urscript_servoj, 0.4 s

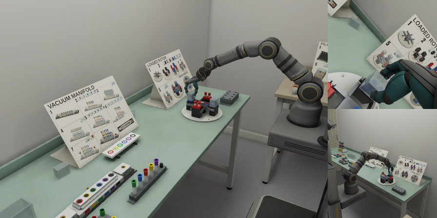R joints -3 43 -5 76 7 24 -5, 657 6 911, 0 -1 -100, 100 0 0, 30, tips 13 17 104, 20 59 105, 5 60 105. Torso joints 531. Base. Camera 2 1340 1523, 48 -76 -43, -85 -53 -1
servoj([-0.0437, 0.7530, -0.0844, 1.3254, 0.1245, 0.4221, -0.0934])
rq_move(160)
set_thumb([0.013, 0.017, 0.104])
set_index([0.020, 0.059, 0.105])
set_middle([0.005, 0.060, 0.105])
set_torso([0.531])
set_base([0.000, 0.000, 0.0000])

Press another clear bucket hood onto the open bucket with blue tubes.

servoj([-0.0531, 0.7617, -0.0946, 1.3202, 0.1173, 0.4210, -0.0865])
rq_move(208)
set_thumb([0.014, 0.026, 0.103])
set_index([0.019, 0.055, 0.104])
set_middle([0.005, 0.056, 0.104])
set_base([0.000, 0.000, 0.0001])
